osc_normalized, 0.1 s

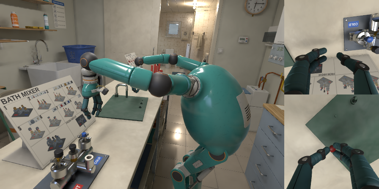R 560 44 67, 0 7 -100, 6 100 7, 7, tips 0 -13 145, 12 11 147, -12 11 146. L 299 659 155, 0 0 -100, -27 96 0, 25, tips 0 21 146, 12 -20 147, -12 -20 147. Base. Camera -308 1083 501, 58 -75 -33, -78 -63 5

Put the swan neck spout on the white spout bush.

[-0.050, -0.108, 0.062, -0.002, 0.001, 0.030, 1.00, 0.000, 0.000, 0.000, 0.000, 0.000, 0.000, 0.000, 0.000, 0.000, 0.059, -0.087, 0.021, -0.001, 0.000, -0.114, 0.27, 0.000, 0.000, 0.000, 0.000, 0.000, 0.000, 0.000, 0.000, 0.000, 0.000, 0.000, 0.000]
